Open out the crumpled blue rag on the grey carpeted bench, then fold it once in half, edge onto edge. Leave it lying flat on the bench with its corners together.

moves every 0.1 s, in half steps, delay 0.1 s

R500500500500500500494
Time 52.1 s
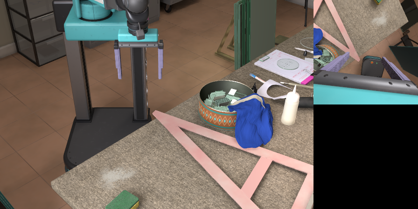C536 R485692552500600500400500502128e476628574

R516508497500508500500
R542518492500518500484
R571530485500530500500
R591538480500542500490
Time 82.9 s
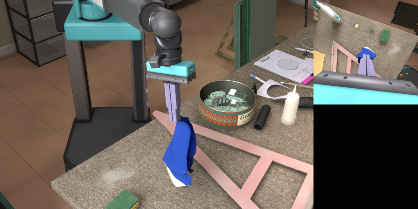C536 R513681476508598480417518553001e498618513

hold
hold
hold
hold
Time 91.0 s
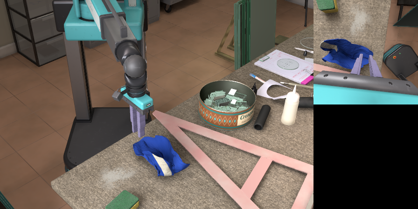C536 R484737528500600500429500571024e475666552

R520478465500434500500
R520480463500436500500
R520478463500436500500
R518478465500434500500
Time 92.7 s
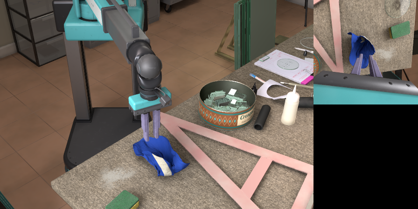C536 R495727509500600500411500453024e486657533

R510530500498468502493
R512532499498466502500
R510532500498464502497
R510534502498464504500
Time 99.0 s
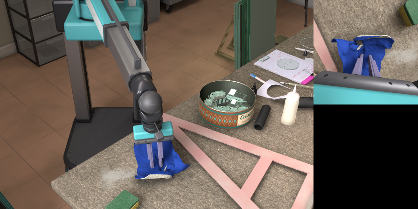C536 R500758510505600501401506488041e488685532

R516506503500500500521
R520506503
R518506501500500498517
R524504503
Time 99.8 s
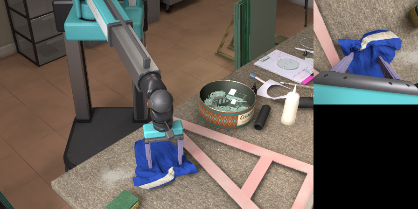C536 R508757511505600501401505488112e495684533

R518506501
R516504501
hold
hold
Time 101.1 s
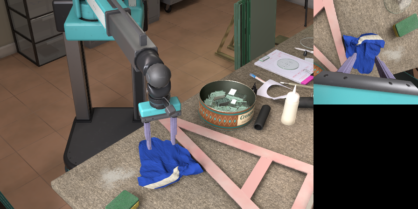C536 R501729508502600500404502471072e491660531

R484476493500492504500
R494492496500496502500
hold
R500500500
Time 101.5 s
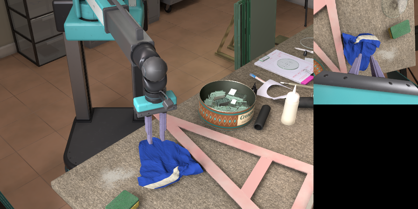C536 R498726507500600501406500467032e489657530

hold
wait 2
R488520503500504500500
R474542503500508498500
R460562504500512498500
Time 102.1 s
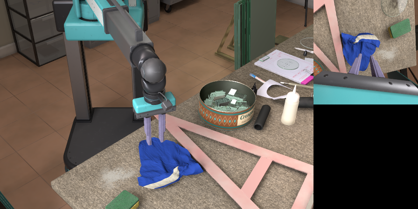C536 R496730507501600501405501470032e487661530

R454574504500512498500
R454586506500512498500
R460588506500510498500
R476578503500508498500
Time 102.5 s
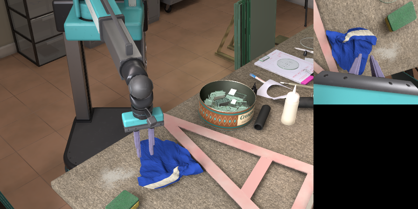C536 R487747509502600501403502478032e478675532

R492564500
R500548500
R502534500
R500518500
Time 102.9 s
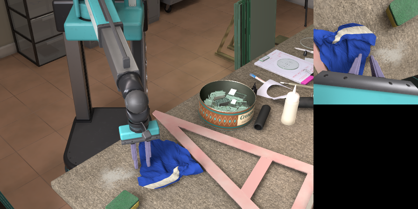C536 R486758509503600501402503479032e477685532

hold
hold
R500504500500500500468
hold
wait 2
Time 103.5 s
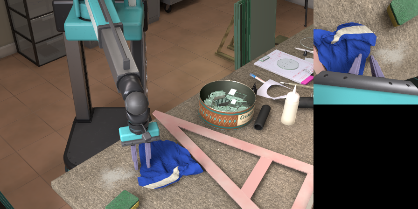C536 R486758509503600500402503479032e477685532

hold
hold
hold
hold
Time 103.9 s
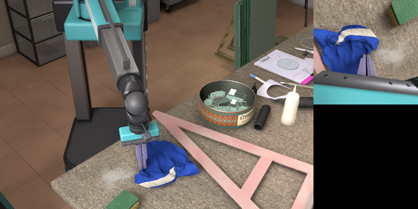C536 R486758509503600500402503479002e477685532

hold
R490500496
R482496493
R480492491
R484490493
R490492496
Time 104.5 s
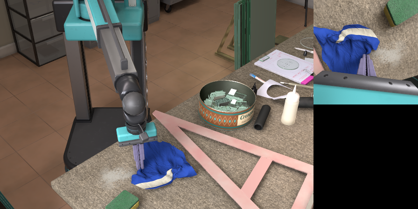C536 R483757508503600500402503479002e474684531

hold
hold
hold
R508484502498498510500
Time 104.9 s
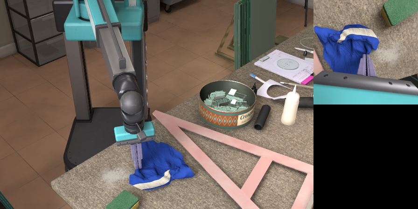C536 R482757507503600500402503479002e473683531

R518470503497494520500
R532458506493492528500
R540454508491490530500
R549456510491488530500
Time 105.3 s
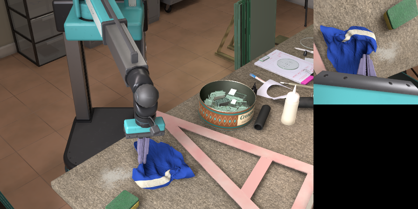C536 R488749508486599496404485475002e489677534

R553466511493488528500
R559476513491486526500
R561482513491484524500
R563492513489484525500
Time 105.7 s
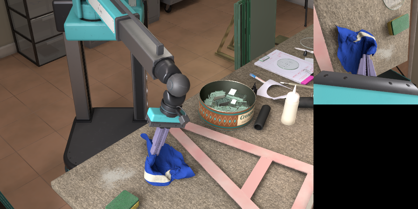C536 R500743511467594488412465467002e511675541

R561504513489486525500
R557516511489486525500
R549526510489488523500
R538532508489490521500
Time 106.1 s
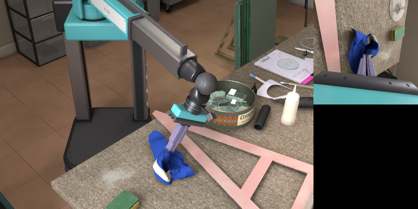C536 R512746513453585477424448462002e530683549

R530536507491492518500
R524536505493494514500
R518532503493496512512
R510518504
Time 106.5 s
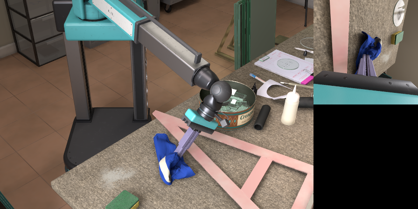C536 R517753514445578470432437463002e540694555

hold
R498500500
hold
hold
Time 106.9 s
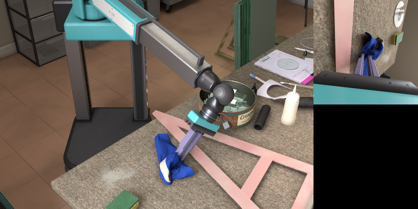C536 R517754515444577469433436463014e541695555

hold
hold
hold
hold
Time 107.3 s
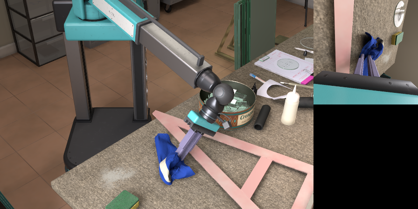C536 R517754515444577469432436463014e541695555

hold
hold
R516480503
R526456509502500496532
R514438505511502481500
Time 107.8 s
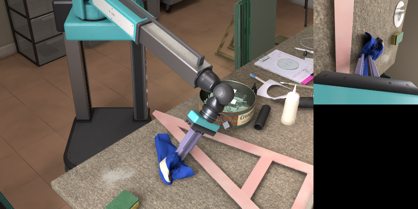C536 R519751515444577469432437463014e543691556

R490430496520506465540
R469428489526508453540
R463430488526508449540
R461434488526508449540
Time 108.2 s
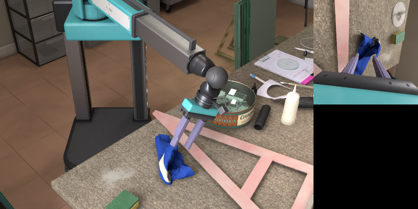C536 R517737514466592483417462459073e523668545

R463438488524508453540
R471450489518506461526
R480466493513504471500
R490482496507502486500
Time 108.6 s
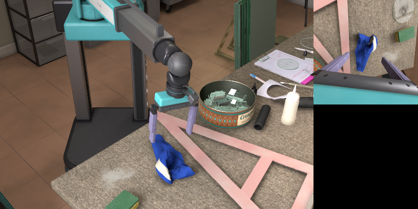C536 R510725512496600498409496460128e500655535

hold
hold
hold
hold
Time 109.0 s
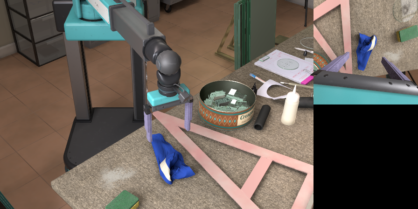C536 R509724512500600501408500460128e499655534

hold
hold
hold
hold
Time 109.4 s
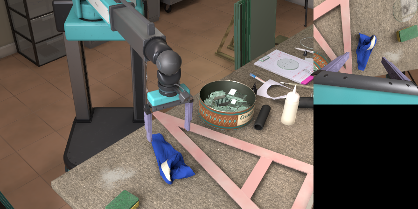C536 R509724512500600501408500460128e499655534

hold
hold
hold
hold
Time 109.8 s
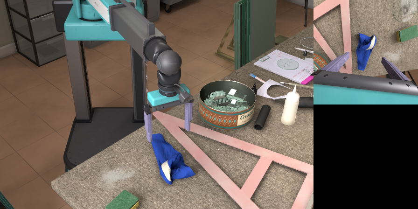C536 R509724512500600501408500460128e499655534

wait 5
R496508502500516498485
R494518504502532496460
R492528506502546494500
R490534506502556492460
R490536508500560492460
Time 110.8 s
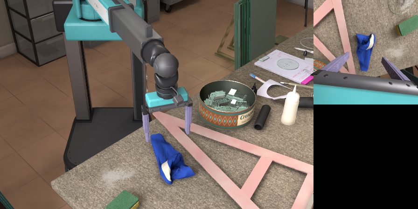C536 R508728513503600501401503484114e495659536

R488536509500562492460
R488536509500562492460
R490538508498562492460
R490544508496560492460
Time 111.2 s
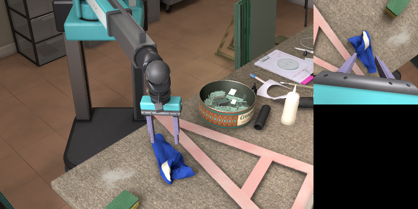C536 R506736515509600498405509529050e489666540

R490556508496558492470
R494572504498540494500
R496584502500518498500
R498572500
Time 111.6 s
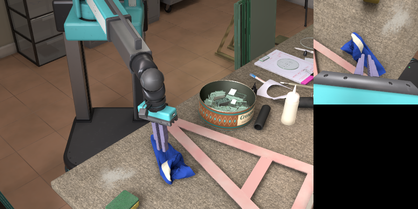C536 R504749516512599492420514559012e487679545

R500550498500500500519
R508524494
R515506489500500500539
R519500487
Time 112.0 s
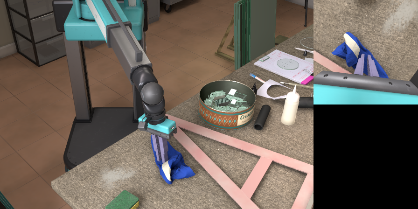C536 R505757515512599492421514559013e488685543

R521498485500500500540
R517500487500500500537
R517502487500500500538
R515502487
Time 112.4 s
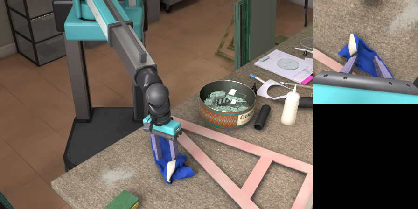C536 R509756512512599492421514559080e492684540

R515504487500500500520
R519502485
R517504487500500498520
R521502485
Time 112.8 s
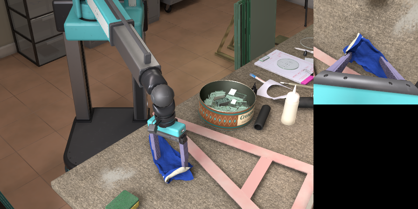C536 R513756510511599492421513560119e496683537

R517504487
hold
R508502496
hold
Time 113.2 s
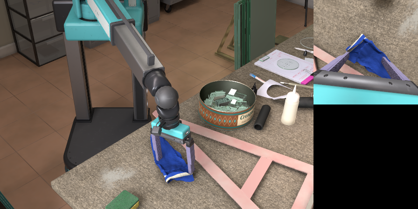C536 R515756508511599493421513560128e498683535

hold
R504506498500500502500
R504508498502500506500
R504510500506498508500
R502510500506498508500
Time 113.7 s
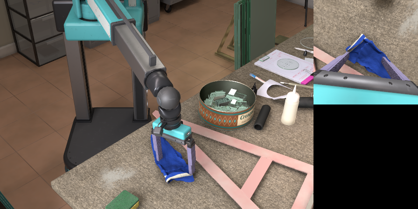C536 R515756507507600494421509560128e501684533

R502510500506500508500
R502508498504500506500
hold
R502502500500500500500
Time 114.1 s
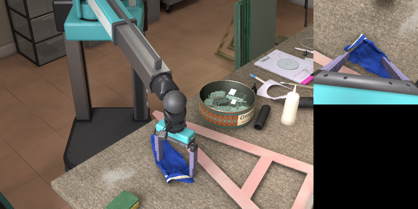C536 R516758507502600499420502560128e504685530

hold
hold
R500480500
R500454500
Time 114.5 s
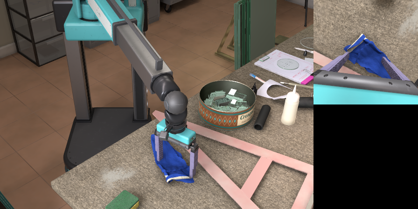C536 R516757507501600499420502560128e504683531

R496426500500506500500
R492410502500514500500
R484412505500528500500
R478420505502540500500
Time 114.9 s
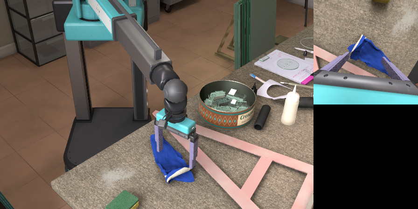C536 R515742508502600499424502565128e502669532

R474430505502544502500
R476440505502542502500
R482454505502534502500
R488468505502524500500
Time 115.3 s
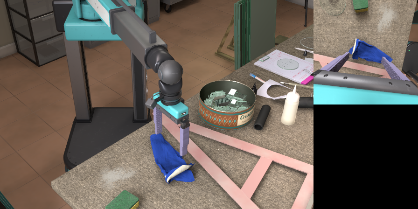C536 R510728509501600499447501585128e499658532

R494484502500512500500
hold
hold
hold
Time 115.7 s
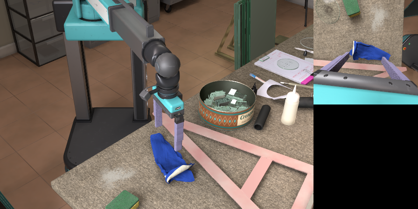C536 R509725509501600500455501589128e498656533

hold
R498528504496506498460
R496558510492512496460
R495586514488518495460
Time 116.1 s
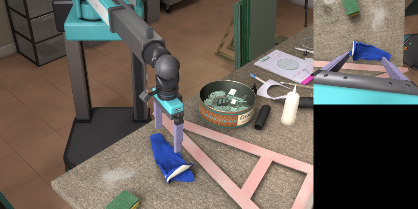C536 R508731510502600497458503591128e497661535

R495600514488518495500
R496604510492512496460
R498596504496506498460
R500574500498502498460
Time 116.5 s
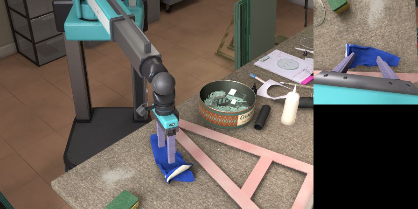C536 R508751512504599491467510594088e495679542

R500550498
R502524492
R507508480498500500490
R509506474496500500497
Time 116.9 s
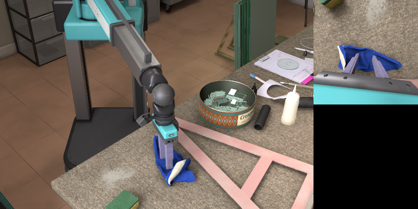C536 R508757511504600491467509594049e495684540

R509504474496500500520
R509502474
R509502474498500498538
R509502476
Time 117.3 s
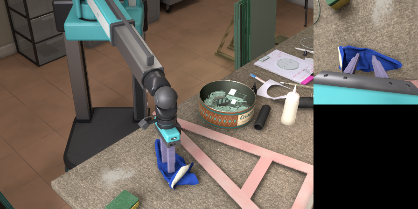C536 R509757506503599490467510594055e497684536

R509502478498500500540
R507502480498500500530
R507504482500500500500
R503508488504500502500
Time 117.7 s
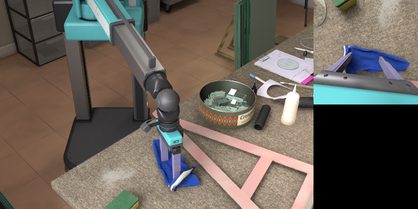C536 R511756502503600491467510594107e499684531

R502510492510500504497
R502510496510500504500
R502508496508500502490
R500506498504500502490
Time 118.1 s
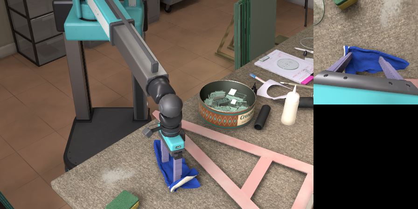C536 R511758501501600498467502594105e501685525

hold
R498504502502500500509
hold
hold
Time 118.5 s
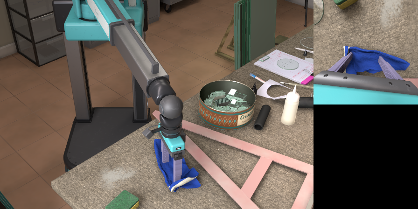C536 R511758501501600499467502594105e501685525

hold
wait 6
R500484498
R500458500500498502503
R498430502500494502500
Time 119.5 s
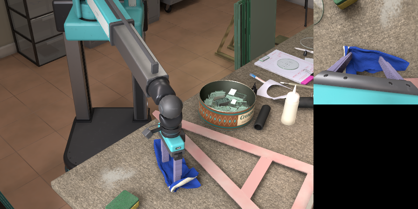C536 R511756501501600499467502594106e501681525

R496414506502486500508
R491418512502472500500
R487432519500462500514
R485444523500456500500
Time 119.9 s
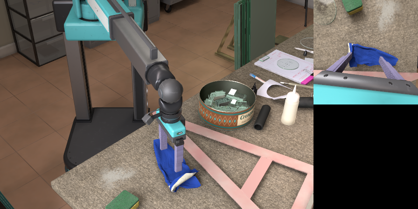C536 R510740503501600499454501589120e499667527

R487450521502454500506
R487454519502456500500
R487458519500460502500
R489468517500468502500
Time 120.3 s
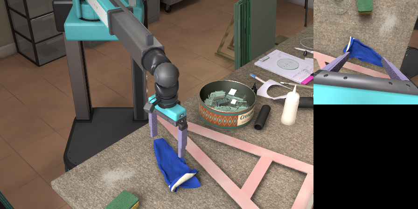C536 R507729507501600500428501570126e497659531

R494476510500476500500
hold
hold
R500500500
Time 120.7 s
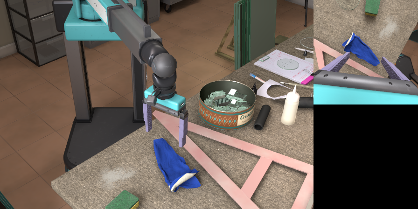C536 R506725509501600500419501559126e496656533

hold
hold
R504510494498508498492
R507522488496518494476
R511534481494526490500
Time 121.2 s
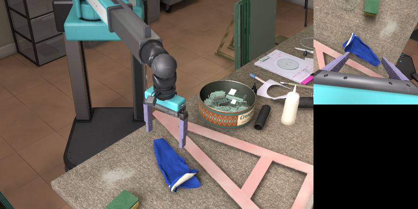C536 R507727508502600498423503563122e496658532

R513538477490532490463
R515540475488534491500
R517544475487534489484
R515550475488534491500
